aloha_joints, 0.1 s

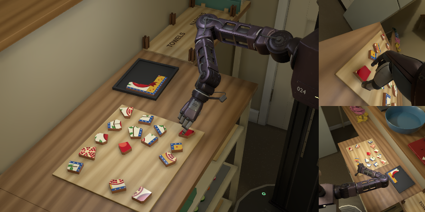R joints 52 87 -74 133 35 -54 41, 402 -310 45, 10 -28 -96, 95 32 0, 33, tips 12 8 105, 12 70 106, 5 37 62, -8 34 55, -18 33 50. Torso joints 652. Base. Camera 1419 526 1138, -57 -55 -60, -70 72 1
[0.912, 1.518, -1.297, 2.321, 0.610, -0.941, 0.714, 0.41, 0.012, 0.008, 0.105, 0.012, 0.070, 0.106, 0.005, 0.037, 0.062, -0.008, 0.034, 0.055, -0.018, 0.033, 0.050, 0.652, 0.000, 0.000, 0.000]

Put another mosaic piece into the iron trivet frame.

[0.887, 1.495, -1.313, 2.304, 0.561, -0.941, 0.746, 0.41, 0.012, 0.008, 0.105, 0.012, 0.070, 0.106, 0.005, 0.037, 0.062, -0.008, 0.034, 0.055, -0.017, 0.032, 0.050, 0.652, 0.000, 0.000, 0.000]
